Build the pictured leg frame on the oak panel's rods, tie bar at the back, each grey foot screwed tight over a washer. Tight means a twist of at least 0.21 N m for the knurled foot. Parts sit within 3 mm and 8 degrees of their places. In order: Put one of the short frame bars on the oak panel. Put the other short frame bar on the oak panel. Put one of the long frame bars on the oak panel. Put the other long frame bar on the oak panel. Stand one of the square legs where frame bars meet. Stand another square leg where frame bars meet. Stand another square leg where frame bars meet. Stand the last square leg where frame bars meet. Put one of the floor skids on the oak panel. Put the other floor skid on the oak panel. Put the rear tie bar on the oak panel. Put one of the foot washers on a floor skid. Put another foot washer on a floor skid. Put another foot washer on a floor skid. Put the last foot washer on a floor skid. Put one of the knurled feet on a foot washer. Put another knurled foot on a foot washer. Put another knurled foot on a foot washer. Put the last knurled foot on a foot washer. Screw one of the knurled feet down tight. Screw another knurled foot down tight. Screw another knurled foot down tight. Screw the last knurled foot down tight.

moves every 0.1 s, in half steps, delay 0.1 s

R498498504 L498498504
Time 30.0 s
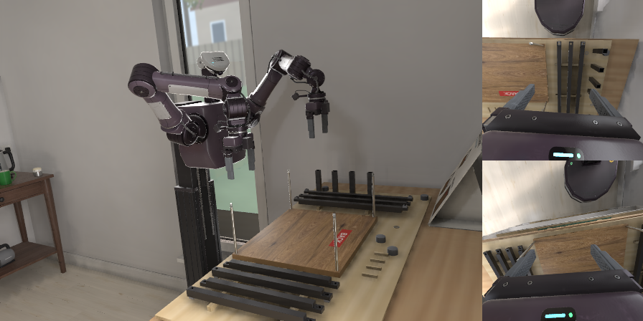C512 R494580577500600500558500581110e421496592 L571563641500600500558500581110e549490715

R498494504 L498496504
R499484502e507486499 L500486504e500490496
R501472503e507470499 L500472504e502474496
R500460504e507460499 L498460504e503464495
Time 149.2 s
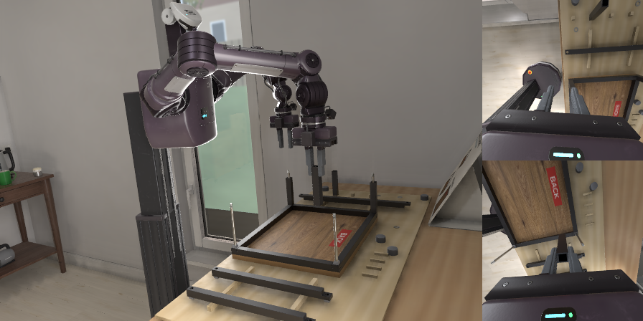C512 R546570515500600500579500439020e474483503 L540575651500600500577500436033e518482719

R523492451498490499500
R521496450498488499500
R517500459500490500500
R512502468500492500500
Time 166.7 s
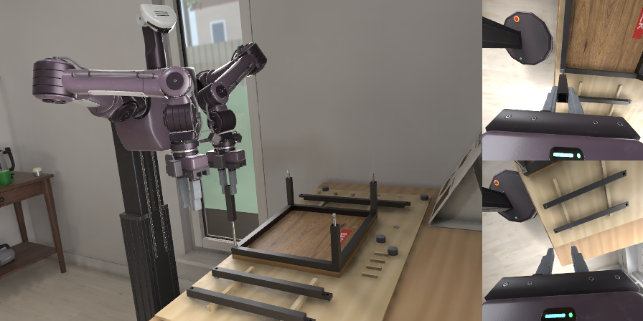C512 R464574482500600500568501427034e392492492 L484590543500600499585499448019e510490606

L498564504
L500550504
L500536504
L501522503e503528497
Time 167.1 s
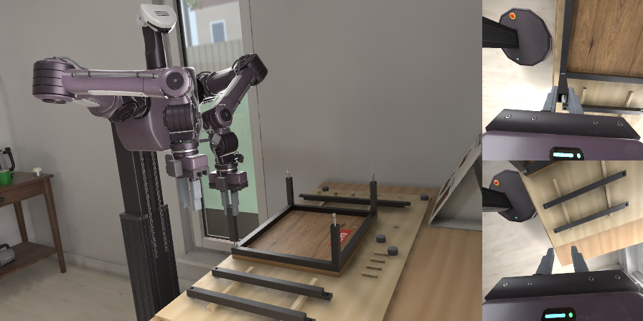C512 R464574482500600500568501427034e392492492 L484604543501600499585499448019e509497603

L498514504e502526496
L500510504e503520499
hold
hold
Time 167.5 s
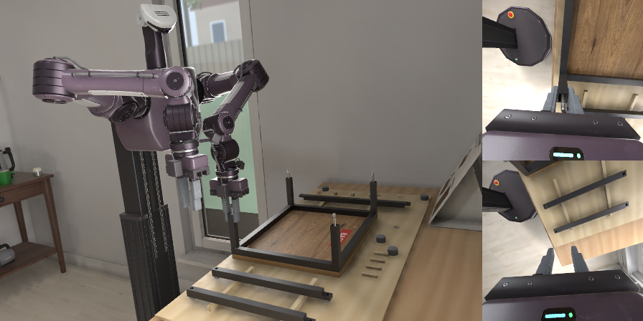C512 R463574482499600500568501427034e392492492 L484607543500600499585499448019e510501604

hold
hold
L500500504500500500514
hold
hold
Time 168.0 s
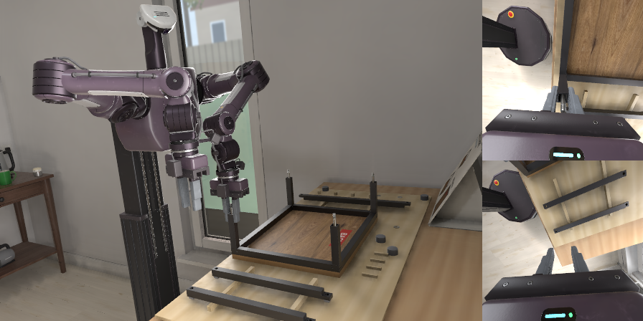C512 R463574482500600500568501427034e392492492 L484607543500600499585499448019e511501604

hold
hold
hold
hold
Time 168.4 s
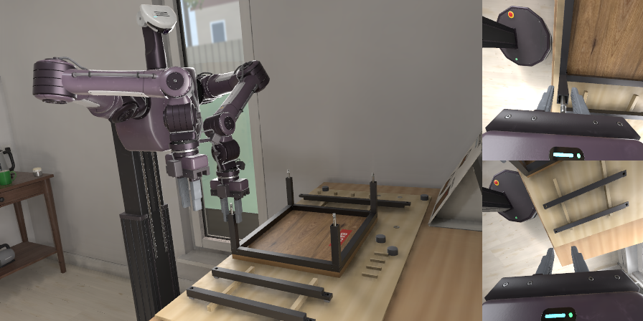C512 R464574482499600500568501427034e392492492 L484607543500600499585499448033e510501604

hold
R502504501500506500508 L498490504
R511516496500516500500 L500474504
R519528491500528500500 L504456511
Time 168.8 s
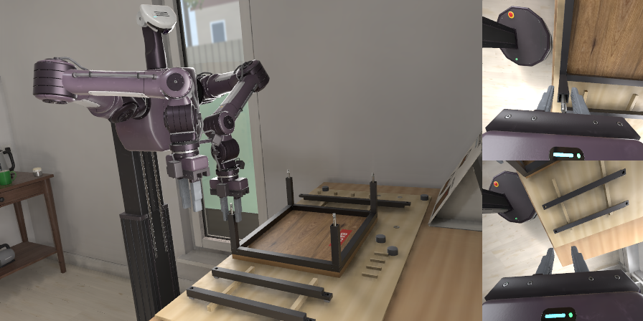C512 R465576482499600501564501423034e394492491 L484605543500600499585499448033e511500604

R528540487498540499500 L509444519
R537554482498550499500 L515436534
R544566476500562500500 L522430548
R550572472498568499500 L531434563
